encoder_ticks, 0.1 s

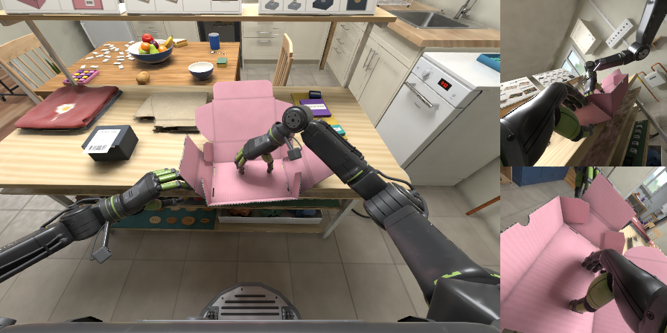R joints 54 20 -49 84 77 -81 -43, 488 -15 816, 1 1 -100, 0 100 1, 74, tips 15 0 124, 21 89 125, 4 89 125, -12 91 122, -27 90 109. L joints -11 73 -21 118 3 30 52, 373 183 859, 40 -69 -60, -31 51 -80, 41, tips 15 -19 125, 21 -73 126, 4 -76 126, -12 -76 122, -27 -77 109. Torso joints 337. Base. Head 0 50. Camera 96 2 1302, 64 0 -77, 0 -100 0
2662,2272,1490,3008,2922,1128,1562,74,15,0,124,21,89,125,4,89,125,-12,91,122,-27,90,109,1927,2879,1812,3392,2083,2394,2643,41,15,-19,125,21,-73,126,4,-76,126,-12,-76,122,-27,-77,109,337,0,0,2048,2048,2617

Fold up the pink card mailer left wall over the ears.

2655,2272,1486,3002,2918,1133,1556,72,15,4,125,21,91,125,4,90,126,-12,91,122,-28,92,108,2136,2853,1657,3346,1924,2423,2815,42,15,-19,125,21,-76,126,4,-76,125,-12,-76,122,-28,-77,109,337,0,0,2048,2047,2617
